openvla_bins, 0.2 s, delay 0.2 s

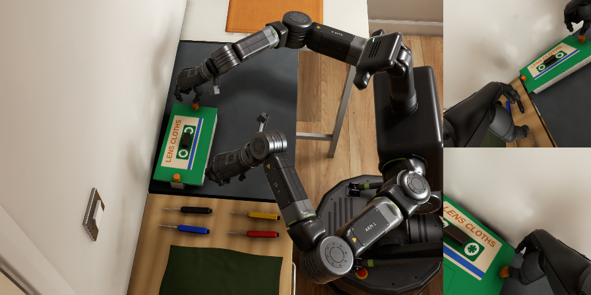R -109 -155 1681, -7 54 84, -99 -13 0, 17, tips 15 24 125, 15 70 126, 7 44 74, -10 40 66, -21 39 59. L 19 81 1456, 3 55 84, 99 7 -8, 56, tips 15 -11 124, 24 -82 125, 6 -82 125, -10 -40 66, -21 -39 60. Base. Camera 1399, -4 -55 -84

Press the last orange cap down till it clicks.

128 129 129 128 128 128 46 128 128 128 128 128 128 128 128 128 128 128 128 128 128 128 128 128 128 128 128 128 149 128 128 128 128 128 128 128 128 128 128 128 128 128 128 128 128 128 128
